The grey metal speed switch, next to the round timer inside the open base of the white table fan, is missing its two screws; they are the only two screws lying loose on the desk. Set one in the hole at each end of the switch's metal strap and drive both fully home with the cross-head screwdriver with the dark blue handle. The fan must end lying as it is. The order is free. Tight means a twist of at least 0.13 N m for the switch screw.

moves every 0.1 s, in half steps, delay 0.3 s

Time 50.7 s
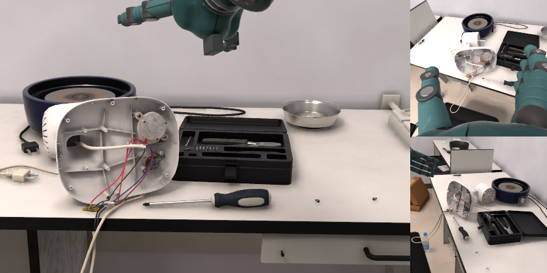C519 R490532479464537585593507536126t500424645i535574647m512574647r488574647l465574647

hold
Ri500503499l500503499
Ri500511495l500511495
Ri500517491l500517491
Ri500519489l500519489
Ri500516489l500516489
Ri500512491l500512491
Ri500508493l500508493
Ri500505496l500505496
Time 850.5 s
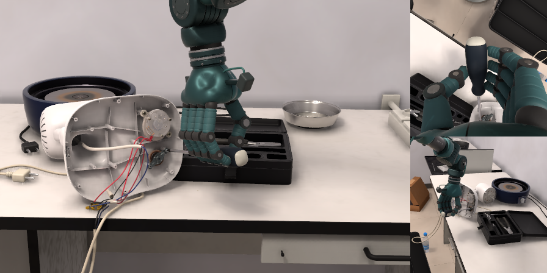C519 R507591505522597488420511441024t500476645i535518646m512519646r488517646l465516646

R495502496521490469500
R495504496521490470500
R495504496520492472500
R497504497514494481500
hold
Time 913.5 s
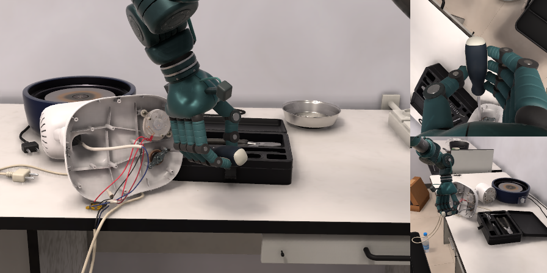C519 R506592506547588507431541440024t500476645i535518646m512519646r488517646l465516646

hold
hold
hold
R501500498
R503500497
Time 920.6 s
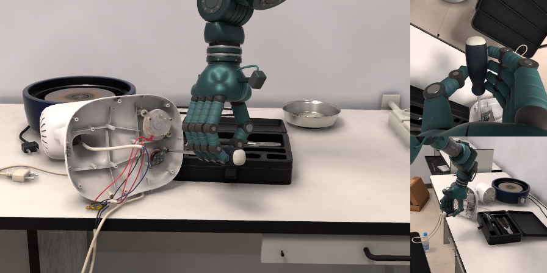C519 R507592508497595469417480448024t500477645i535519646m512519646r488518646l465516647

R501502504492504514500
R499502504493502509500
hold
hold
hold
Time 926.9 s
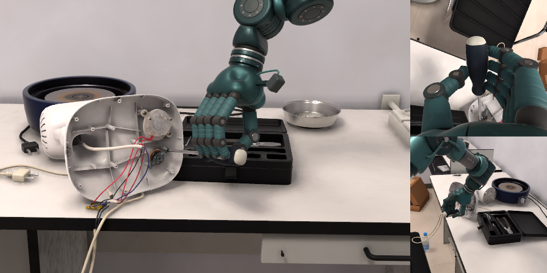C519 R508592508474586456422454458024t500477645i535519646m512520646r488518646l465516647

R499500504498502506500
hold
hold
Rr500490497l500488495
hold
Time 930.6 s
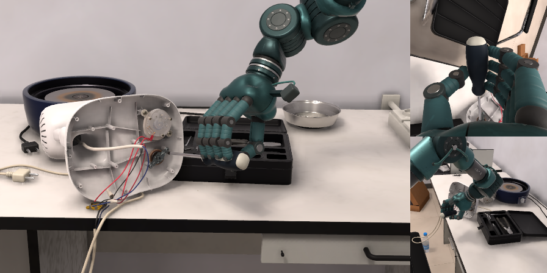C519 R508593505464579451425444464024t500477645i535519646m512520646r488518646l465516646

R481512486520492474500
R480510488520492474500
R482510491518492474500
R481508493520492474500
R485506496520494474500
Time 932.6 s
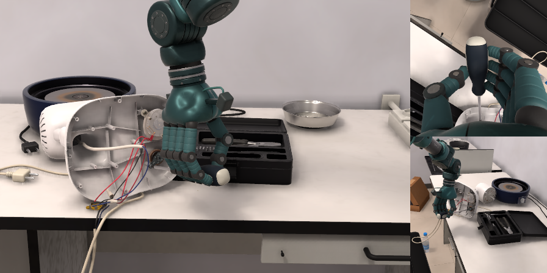C519 R500598502519597485419507441024t500477645i535519646m512520646r488518646l465516646

R499500502
R499500502
hold
hold
hold
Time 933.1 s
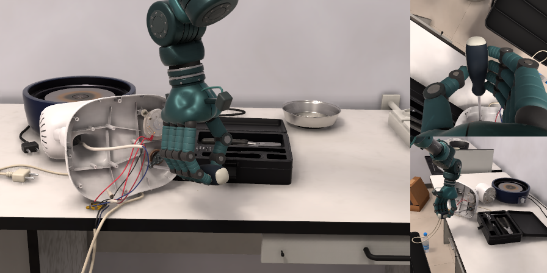C519 R499598503519597485419507441024t500477645i535519646m512520646r488518646l465516646

hold
R499500502
hold
R499500504
R499498504497502503500
R499500504495502509500
R501500504492504512500
R501500504490504512500
R501500504490504514500
R501500504489504516500
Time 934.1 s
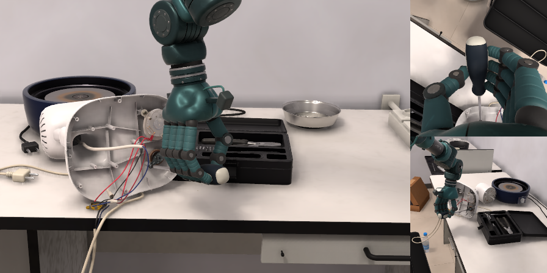C519 R500598503514597482418501442024t500477645i535519646m512520646r488518646l465516646

R501498504489506518500
R501500504486506519500i500486494m500486495l500489496
R501500504486506521500
R503500505486506521500
R503500505486506519500
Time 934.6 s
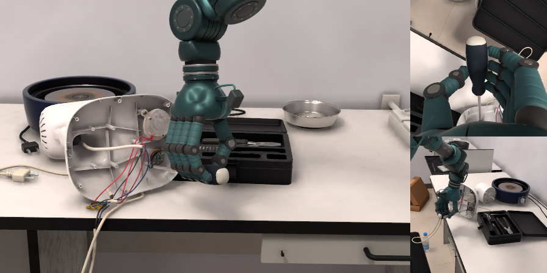C519 R500598503502596473417487446024t500477645i535519646m512520646r488518646l465516646

R501502504486506519500
R501502504486506521500
R501502504486506521500
R503502505486506521500
R503502505486506521500
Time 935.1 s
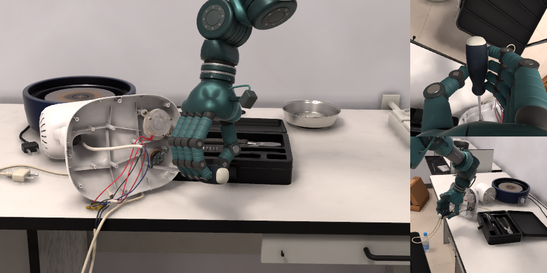C519 R500598503483591461419465453024t500477645i535519646m512520646r488518646l465516646

R501502504486506521500
R501502504486506519500
R501502504486506519500
R501502504486506521500
R501502504486506521500
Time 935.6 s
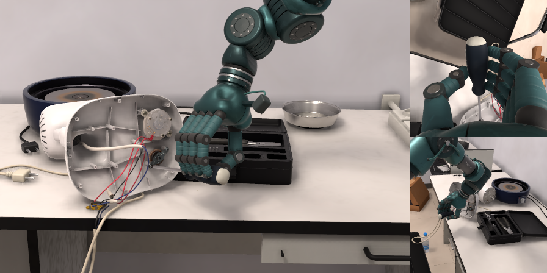C519 R501598504468582453424448461024t500477645i535519646m512520646r488518646l465516646

R503504505486506521500
R501504502486506521500
R501504504486506519500
R501502504486506521500
R501502504486506521500
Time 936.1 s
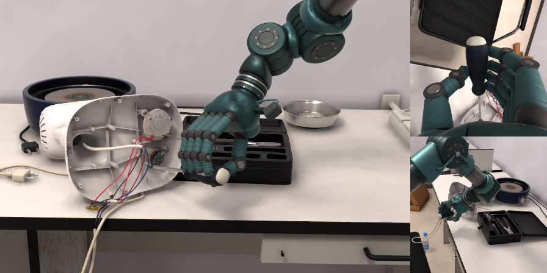C519 R501599504453570446432432472024t500477645i535519646m512520646r488518646l465516646

R501504502486506521500
R501504502486506521500
R501504502486506521500
R501502504486506519500
R499502504
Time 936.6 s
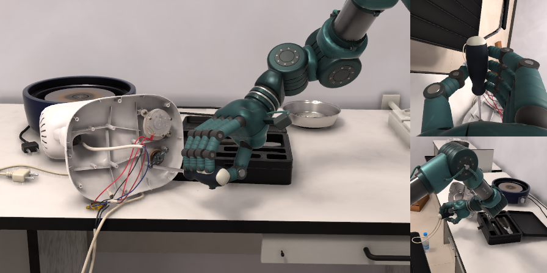C519 R501599504438552441445418485024t500477645i535519646m512520646r488518646l465516646

hold
R498500501499500502500
hold
hold
R500500500
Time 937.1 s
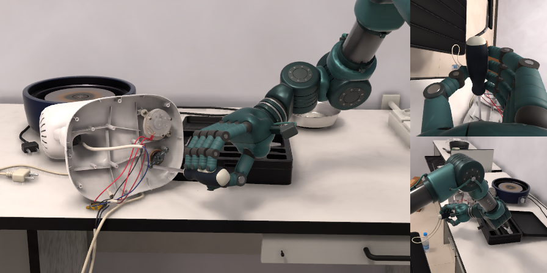C519 R502600504433544440451413492024t500477645i535519646m512520646r488518646l465516646

R503500497
R504498495499500502500
R502498494500500500500
R499496496507496490500i500487496
R497496497517494478500
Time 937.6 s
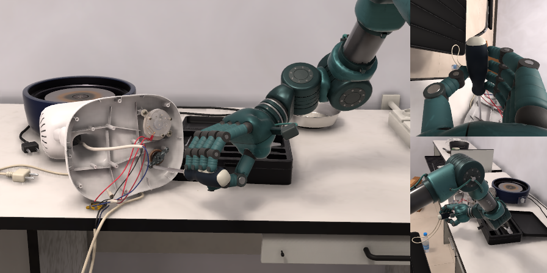C519 R502600503433543440451413492024t500477645i535519646m512520646r488518646l465516646

R496494499520492472500
R496494499520492472500
R496494499521492470500
R496496499521492470500
R496496499523490471500
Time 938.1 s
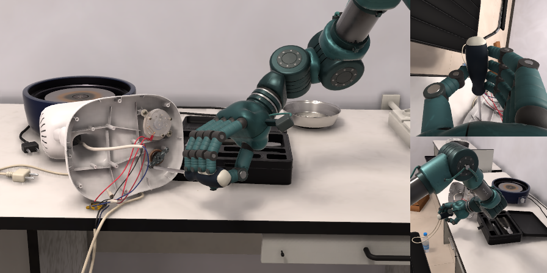C519 R501599503447563444436426477024t500477645i535519646m512520646r488518646l465516646

R496496499522490473500
R495494496520492472500
R495496496521492470500
R495496496523492471500
R495496496523492471500
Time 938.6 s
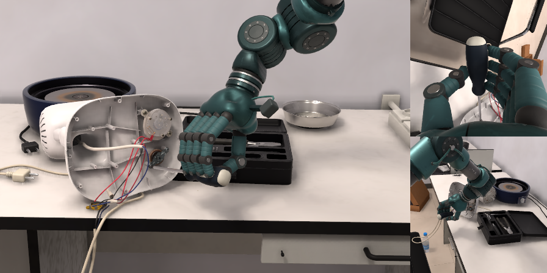C519 R501599503467582453424448462024t500477645i535519646m512520646r488518646l465516646

R495496496521492470500
R494498498521492470500
R494500498523492471500
R495498496523490471500
R495498496521490470500
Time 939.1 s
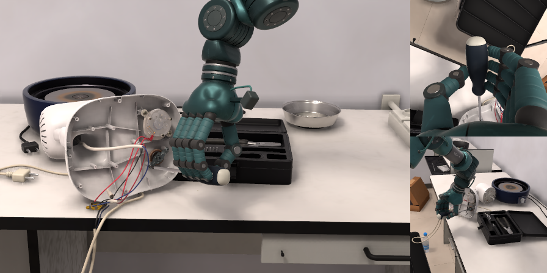C519 R501598502493594467417477449024t500477645i535519646m512520646r488518646l465516646

R493500496521490470500
R493500496523492471500
R495500496523492471500
R495502496523492471500
R493504496523490471500
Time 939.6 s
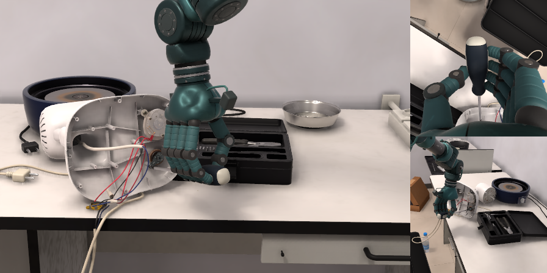C519 R500598502520597486420508441024t500477645i535519646m512520646r488518646l465516646

R495504496521490470500
R495504495521490469500
R495504496523492469500
R495504495520492472500
R497504497514494481500
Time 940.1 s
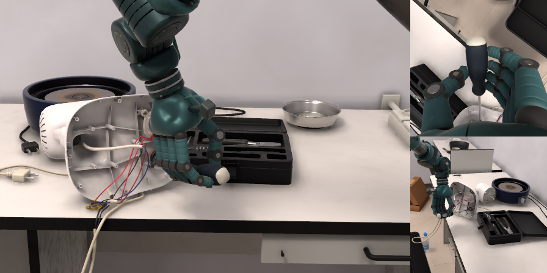C519 R499598501544589505430538440024t500477645i535519646m512520646r488518646l465516646

hold
hold
hold
hold
R499500502
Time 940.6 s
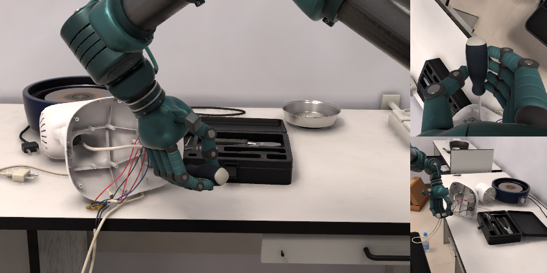C519 R499598501555582516439553442024t500477645i535519646m512520646r488518646l465516646

R499498504
hold
R499500504
hold
hold
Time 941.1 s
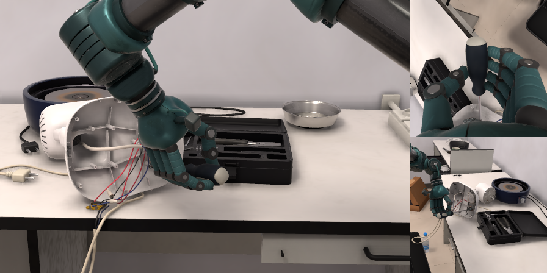C519 R499598501556582516439553442024t500477645i535519646m512520646r488518646l465516646

R499500502
hold
hold
hold
hold
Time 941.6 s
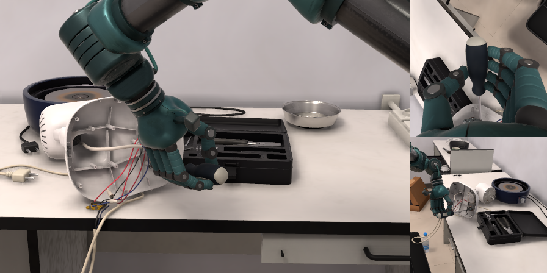C519 R498599502556582516439553442024t500477645i535519646m512520646r488518646l465516646

R499500502
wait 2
R499498504497502503500
R501498504493502509500
R501498504492504512500
R499498502492504514500
R501498504490504514500
R501498504489504516500
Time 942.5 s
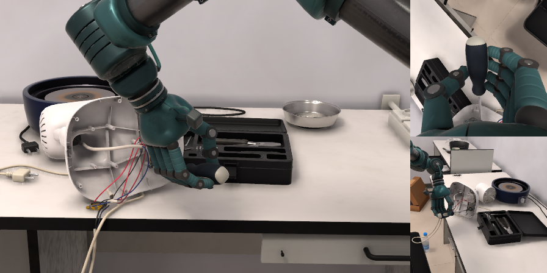C519 R499598502552584512436548441024t500477645i535519646m512520646r488518646l465517646

R501498504486506519500
R501498504486506521500
R501498504486506521500
R501498504486506521500
R501498504483508522500
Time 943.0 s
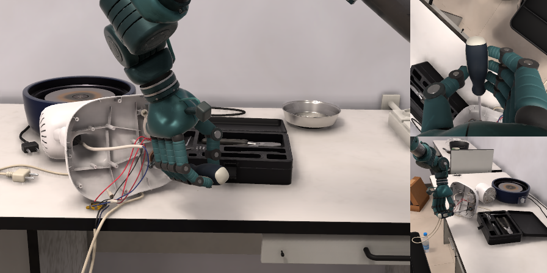C519 R499598502539592501427531439024t500477645i535519646m512520646r488518646l465516646

R501498504483508522500
R503498505486506521500
R503498505486506521500
R503500505485506523500
R503498505483506522500
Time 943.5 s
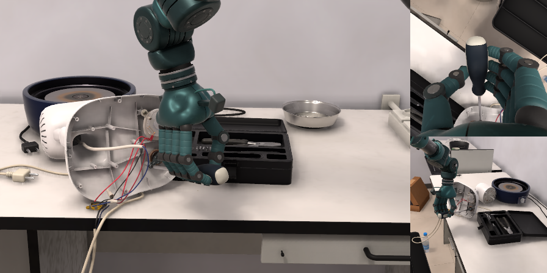C519 R499598503522597487420510441024t500477645i535519646m512520646r488518646l465517646

R503498505484506520500
R501500504486506521500
R501500504485508523500
R503498505483508522500
R503498505484506520500
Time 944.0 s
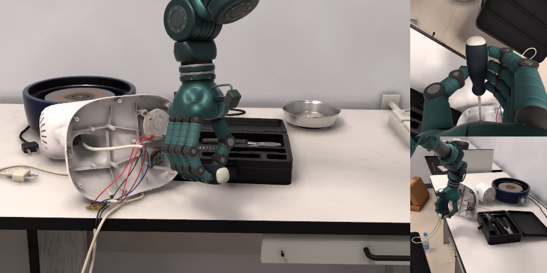C519 R500598503506597475417491444024t500477645i535519646m512520646r488518646l465516646

R503500505486506521500
R503502505485506523500
R503502503485506523500
R501502504484506520500
R501500504484506520500
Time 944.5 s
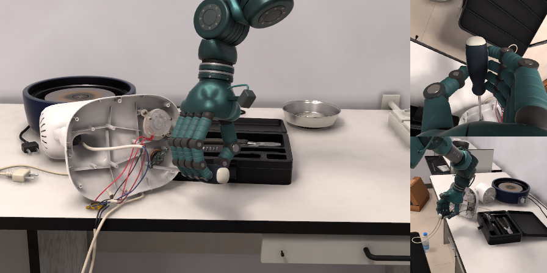C519 R500598503487592463418469452024t500477645i535519646m512520646r488518646l465517646

R503502505486508521500
R503502503486508521500
R501502502485506523500
R503502505483506522500
R503502505484506520500
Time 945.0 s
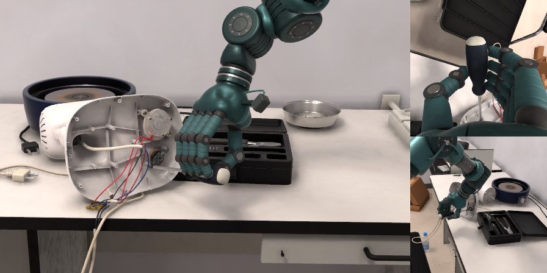C519 R501598504469583454423450461024t500477645i535519646m512520646r488518646l465517646

R501502502486506521500
R501502502486506521500
R501504502486506521500
R503504503485506523500
R503504503483506522500
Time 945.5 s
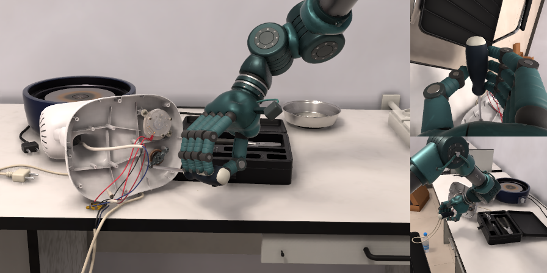C519 R501599504453570446432432472024t500477645i535519646m512520646r488518646l465516646

R501502502484506520500
R501504502486506521500
R501504502486506521500
R501502502486506519500
R499502502490504514500
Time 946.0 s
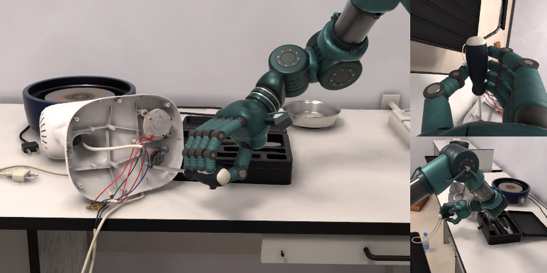C519 R502599504439553441444418485024t500477645i535519646m512520646r488518646l465516646

hold
hold
hold
R501500498
R501500496
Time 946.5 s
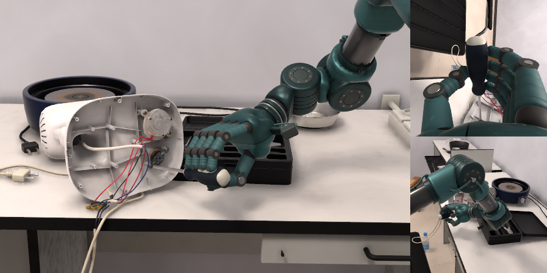C519 R502600504433543439452413492024t500477645i535519646m512520646r488518646l465516646

R502498494
R502498494502500499500
R501498496509498490500
R499496498516494480500
R497494497520492472500
R497494497521490470500
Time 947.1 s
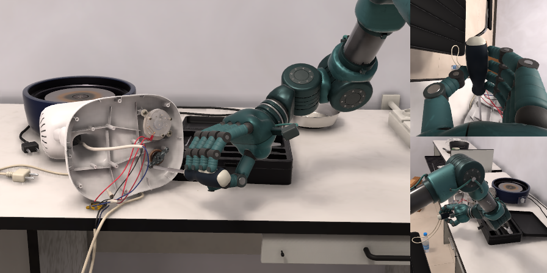C519 R502600503433544440451413491024t500477645i535519646m512520646r488518646l465516646

R496494499521490470500
R496494499521492470500
R497494497521492470500
R497494497522492473500
R495494496522492473500
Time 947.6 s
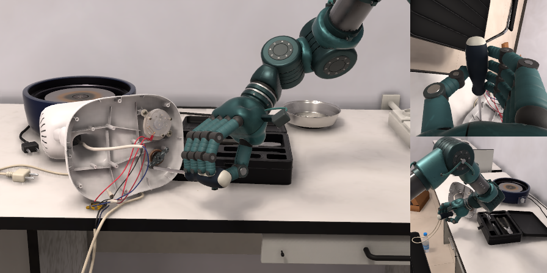C519 R502599503454570446431433471024t500477645i535519646m512520646r488518646l465516646

R495494496521492470500
R495496496521492470500
R495496496523492471500
R495498496523492471500
R495498496523490471500
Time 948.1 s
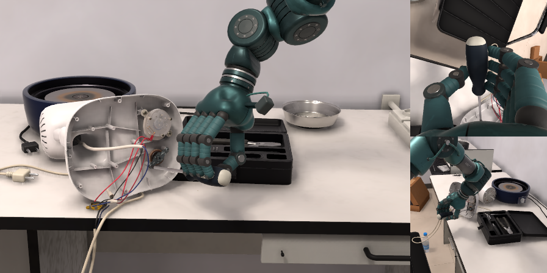C519 R501598502475587457421456458024t500477645i535519646m512520646r488518646l465516646

R495498496521490470500
R493496496521492470500
R495498496523492471500
R495500496523492471500
R493502496521490470500
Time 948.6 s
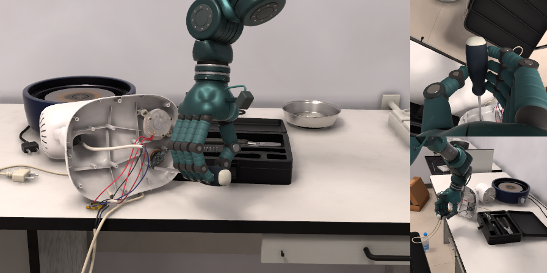C519 R501598502502596473417486446024t500477645i535519646m512520646r488518646l465516646

R493502496521490470500
R493502496523492471500
R495502495523492471500
R495504496523490471500
R495504496523490469500
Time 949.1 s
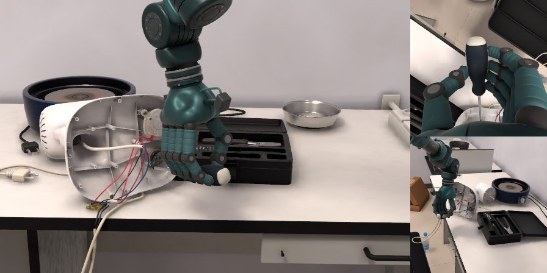C519 R500598501528596491422517440024t500477645i535519646m512520646r488518646l465516646

R495504496521492469500
R495504495520492472500
R497504497514494481500
hold
hold
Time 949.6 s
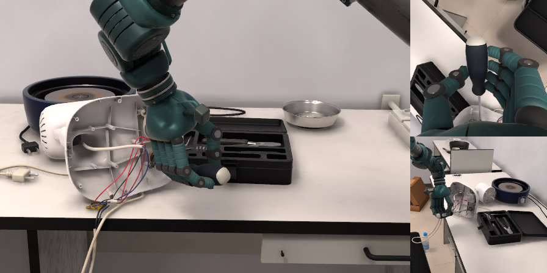C519 R499598500551585511434547441024t500477645i535519646m512520646r488518646l465516646

hold
R499502504
R498500508
R498500508
hold
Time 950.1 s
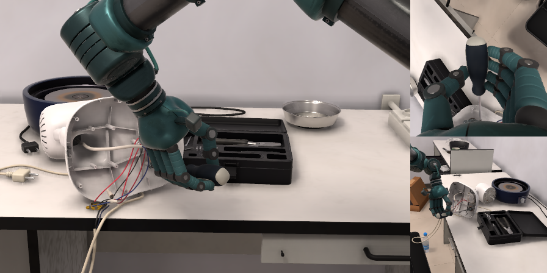C519 R499598500556582516439553442024t500477645i535519646m512520646r488518646l465516646

R499500504
hold
hold
hold
R498500501
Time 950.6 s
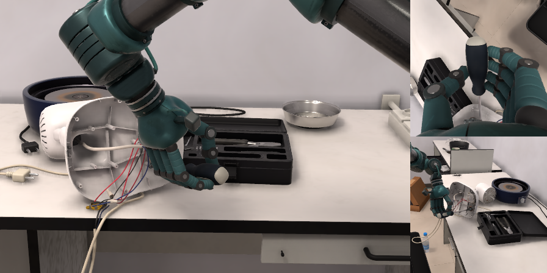C519 R498598502556582516439553442024t500477645i535519646m512520646r488518646l465516646

hold
R499502502
hold
R499500504497500503500
R499498504493502509500
R501498504492504512500
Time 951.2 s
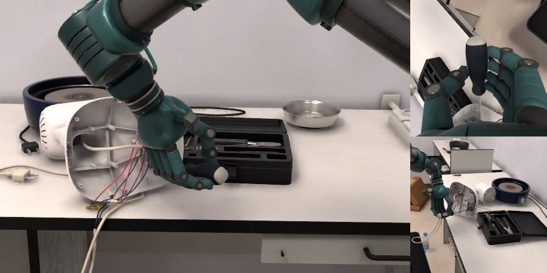C519 R498599502556582516439553442024t500477645i535519646m512520646r488518646l465516646

R501500504492504514500
R501498504489504516500
R501498504487504515500
R499496504487506517500
R501498504486506521500
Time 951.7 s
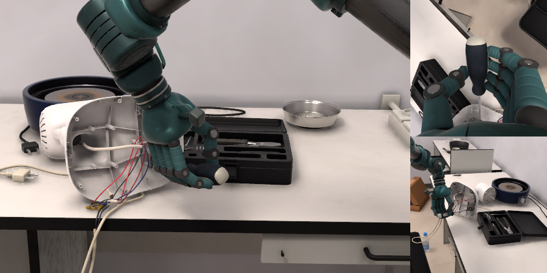C519 R499598502547588508432542440024t500477645i535519646m512520646r488518646l465517646

R500498506485506523500
R500498506483506522500
R500498506484506520500
R502498507486506521500
R500498506485508523500
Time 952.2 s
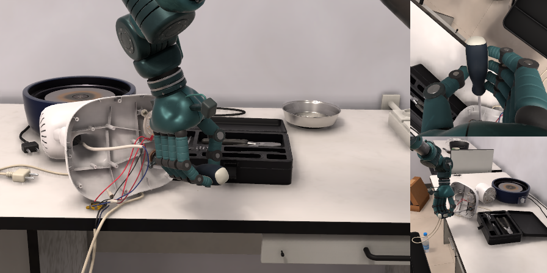C519 R499598503533594496424524439024t500477645i535519646m512520646r488518646l465516646

R500498506485508523500
R502500507483506522500
R502500507483506522500
R502500507485506523500
R501500504485506523500
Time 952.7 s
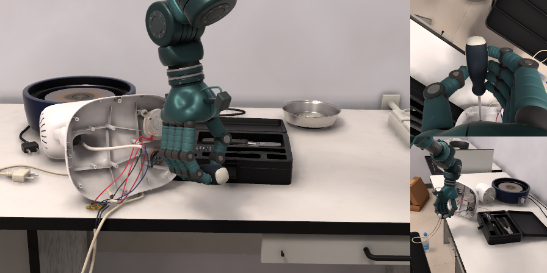C519 R499598503516597483419503442024t500477645i535519646m512520646r488518646l465516646

R501500504483508522500
R500500506484508520500
R502498507486506521500
R502500507485506523500
R503502505485506523500
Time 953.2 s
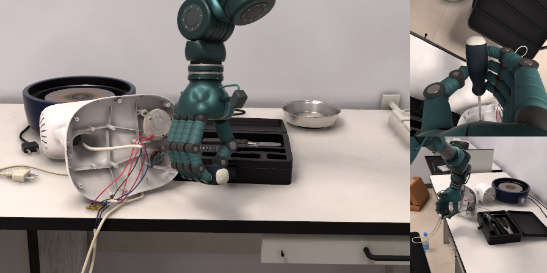C519 R500598503496595469417479448024t500477645i535519646m512520646r488518646l465516646

R503502505484506520500
R501500504484506520500
R501502504485506523500
R501502504485508523500
R503502505483508522500
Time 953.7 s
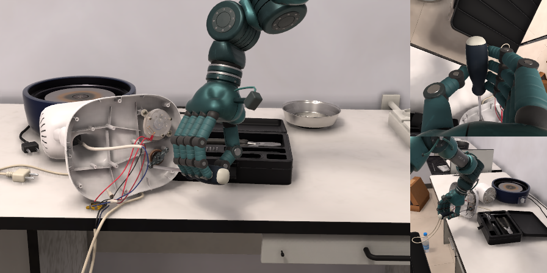C519 R500598504477588458420458456024t500477645i535519646m512520646r488518646l465516646

R501502504486506519500
R501502504489504518500
R501502504489504518500
R501502504487506517500
R501502504487506517500
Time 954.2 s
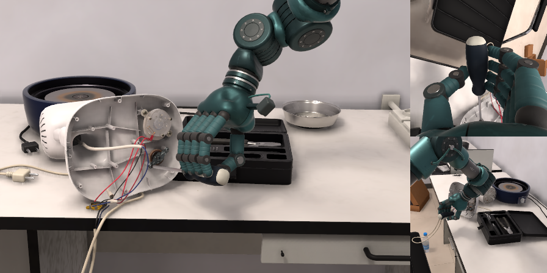C519 R501599504461577450427441466024t500477645i535519646m512520646r488518646l465516646

R501502504489504518500
R501504504489504518500
R499502504489506518500
R501502504489506516500
R501502504490504514500
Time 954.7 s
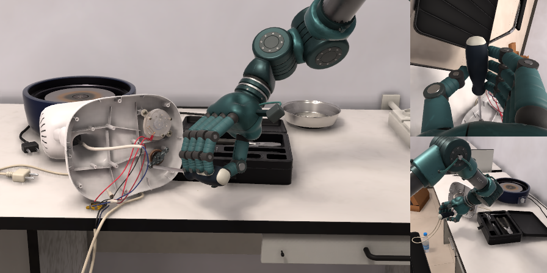C519 R501599504451567445434430474024t500477645i535519646m512520646r488518646l465516646

R499502504490504514500t500527489r500489496l500489497
R499502504492504514500
R499502504492504514500
R499502502490504512500
R499502504493504510500
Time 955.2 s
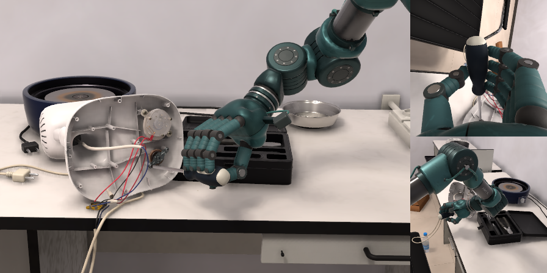C519 R501599504441556442442421483024t500477645i535519646m512520646r488518646l465516647

R499502504493502510500
R499502504496502507500
hold
hold
hold
